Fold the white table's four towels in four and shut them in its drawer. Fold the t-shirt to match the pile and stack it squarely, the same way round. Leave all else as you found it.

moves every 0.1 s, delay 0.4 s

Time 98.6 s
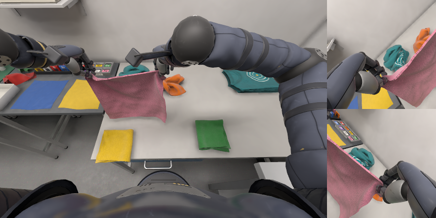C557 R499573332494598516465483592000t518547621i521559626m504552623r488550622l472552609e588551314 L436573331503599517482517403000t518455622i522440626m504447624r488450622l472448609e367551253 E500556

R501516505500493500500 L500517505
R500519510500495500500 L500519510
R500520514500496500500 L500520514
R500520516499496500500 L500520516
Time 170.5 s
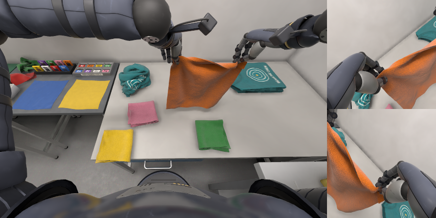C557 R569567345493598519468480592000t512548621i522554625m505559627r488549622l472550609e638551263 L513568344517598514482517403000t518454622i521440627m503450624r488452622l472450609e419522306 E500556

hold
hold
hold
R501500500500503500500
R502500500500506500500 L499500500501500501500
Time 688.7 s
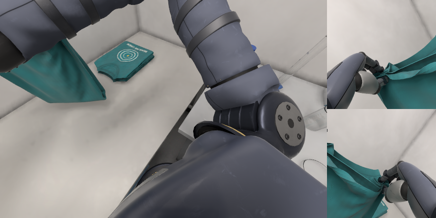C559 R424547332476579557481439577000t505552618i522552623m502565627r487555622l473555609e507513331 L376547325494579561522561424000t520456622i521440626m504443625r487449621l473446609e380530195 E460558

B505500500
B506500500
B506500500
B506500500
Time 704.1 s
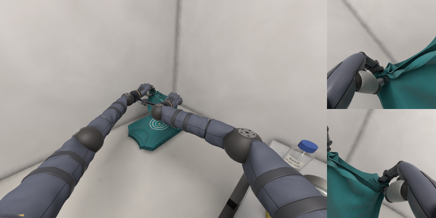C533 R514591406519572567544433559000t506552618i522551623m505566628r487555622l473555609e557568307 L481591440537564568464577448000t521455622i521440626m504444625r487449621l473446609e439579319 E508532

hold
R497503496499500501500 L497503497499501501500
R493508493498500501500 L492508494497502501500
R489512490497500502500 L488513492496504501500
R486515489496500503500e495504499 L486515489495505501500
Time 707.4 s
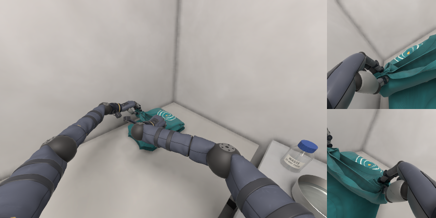C533 R490618384505588548553457573000t506552618i522551623m505566628r487555622l473555609e546581304 L457618418542584534441554440000t521456622i521440626m504444625r487449621l473446609e417583312 E508532

R489513489497498502500 L489513490497501502500
R490512490497498502500 L489513490498500502500
R490513491497498502500 L490513491498500503500
R490513491497497502500 L490513491497500503500
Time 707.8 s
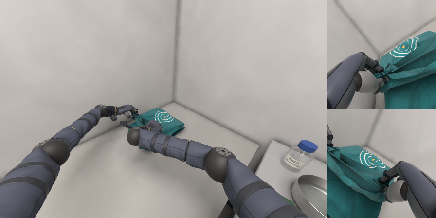C533 R485624379501590544553462576000t506552618i522551623m505566628r487555622l473555609e544584303 L451624414539588529437548438000t521456622i521440626m504444625r487449621l473446609e413584309 E508532

R493512493 L492511493
R496508495499499501500 L494508495499500501500
R497504497499499501500
hold
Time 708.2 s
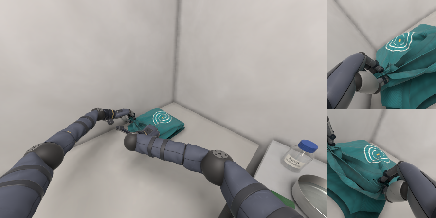C533 R480630374498592540551467579000t506552618i522551623m505566628r487555622l473555609e542586302 L447630409535590525435543437000t521456622i521440626m504444625r487449621l473446609e409586307 E508532

hold
hold
hold
hold
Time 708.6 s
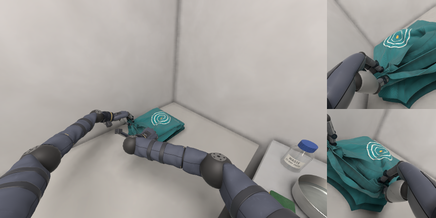C533 R478633373496592539550469581000t506552618i522551623m505566628r487555622l473555609e541588301 L444633407534591524435541436000t521456622i521440626m504444625r487449621l473446609e407587305 E508532

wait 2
R503496502 L503496502
R507492505501501499500 L506492505501500499500
R510488508502502498500 L509488508503499498500
R512485510503502498500 L511485510504499497500
R513483510504502498500 L512484510503499497500
R513484510503502498500 L513484510503499497500
R512484510503502498500e505489504 L512484510504499497500
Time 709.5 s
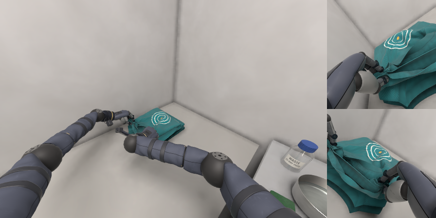C533 R479631374496592539550468580000t506552618i522551623m505566628r487555622l473555609e542587301 L446631409535590524435542437000t521456622i521440626m504444625r487449621l473446609e408586306 E508532

R511483510503502498500 L511483510504499497500
R511483509503502498500 L511483510503499497500
R512483509503502498500 L511483510503499497500
R512483509503501497500 L512483509504499497500e507493505
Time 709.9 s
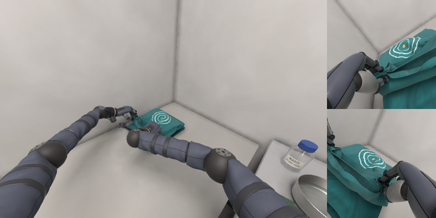C533 R485623379501590544552462577000t506552618i522551623m505566628r487555622l473555609e545583303 L452623414539587530439549438000t521456622i521440626m504444625r487449621l473446609e412585309 E508532

R511482510504501497500 L511483509504499497500
R510482509504502498500 L510483508504499497500
R510483508503502498500 L510483508504499498500
R511482509503501497500 L510482509504498498500
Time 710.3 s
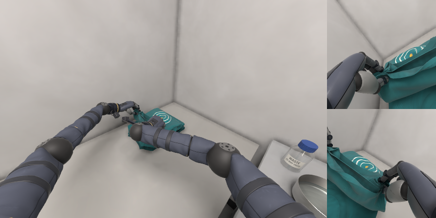C533 R490617383504588547553458574000t506552618i522551623m505566628r487555622l473555609e546580304 L456617418542584534441554440000t521456622i521440626m504444625r487449621l473446609e415584311 E508532

R512482510504500497500 L512482510503497498500
R513482510504500497500 L513482510503498498500
R513481510504501496500 L512481510504498497500
R512481510504501497500e504489502 L512481509504498497500
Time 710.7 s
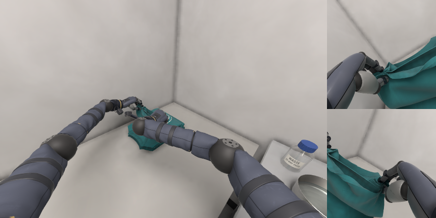C533 R494609387509585552553452570000t506552618i522551623m505566628r487555622l473555609e548576305 L461609422545580540445560442000t521455622i521440626m504444625r487449621l473446609e418582313 E508532

R511482510504500497500e506487502 L510482509504498498500
R511481509504500497500 L510481508504498498500
R511481508503501497500 L510481508504497498500
R509480506503501497500 L509480506504497498500
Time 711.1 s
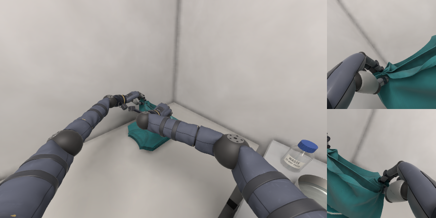C533 R500601392514581557550445567000t506552618i522551623m505566628r487555622l473555609e550573306 L466601427546576545449565444000t521455622i521440626m504444625r487449621l473446609e423579315 E508532

R506480505504501496500 L507480505504498497500
R504480503504500496500 L503480503504498497500
R502480502504500497500 L502480502503498498500
R501478501503501498500 L501478501503499498500
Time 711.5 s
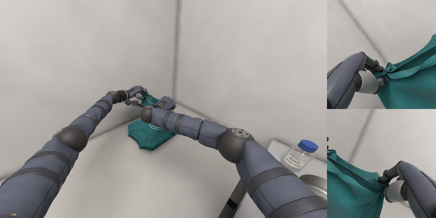C533 R505593397517577561548439563000t506553618i522551623m505566628r487555622l473555609e552568307 L470593431547572551453569446000t521455622i521440626m504444625r487449621l473446609e427576317 E508532

R500476499 L500476500
R500475499501500498500 L499475499502499499500e493489500
R500474499 L499473498502500498500e493487500
R499475499501500499500 L499475498502500498500
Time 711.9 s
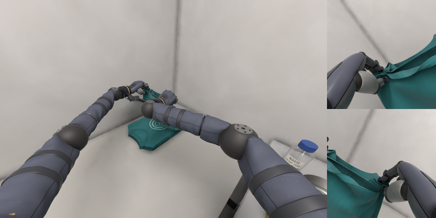C533 R507584399522573565546434559000t506553618i522551623m505566628r487555622l473555609e552564307 L473584433548567556457574448000t521455622i521440626m504444625r487449621l473446609e427575317 E508532

R499475500502501499500 L498476498502500499500
R500479500502501498500e496487499 L498479498502500499500
R500482499e498487499 L497481498502500498500
R497485496 L495485495501501499500
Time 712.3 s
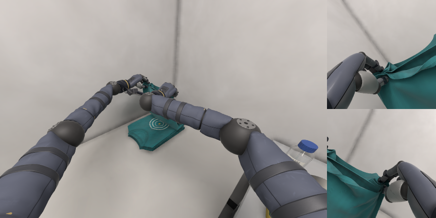C533 R507573399524571566544432558000t506553618i522551623m505566628r487555622l473555609e552559307 L473573433549564559459576450000t521455622i521439626m504444625r487449621l473446609e425571317 E508532

R492487492 L491488491499501500500
R486490487 L485490487499501500500
R482492484 L482491484499502500500
R484494486 L483494486
